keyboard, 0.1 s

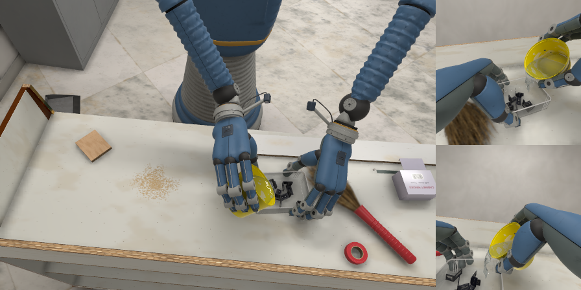R 139 804 331, 35 65 -68, -28 -62 -74, 115, tips 26 -3 198, 36 138 200, 7 137 199, -22 135 194. L 282 897 374, -45 89 -10, -6 9 99, 115, tips 26 -1 199, 37 -142 200, 7 -141 199, -22 -140 193. Camera 936, 4 86 52, 100 -5 0

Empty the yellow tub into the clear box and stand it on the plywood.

R> r1 s1 k1 j2 x15 L> x15
